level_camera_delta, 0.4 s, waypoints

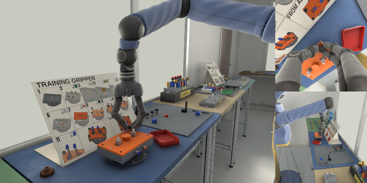R -33 263 693, 3 100 0, 100 -3 9, 10, tips 0 -17 176, 15 15 177, -15 15 177. Base. Camera 342, 0 19 98, 100 1 0

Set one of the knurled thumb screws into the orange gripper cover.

R502500503500591500490t500514494i500490496m500491496 B500500500
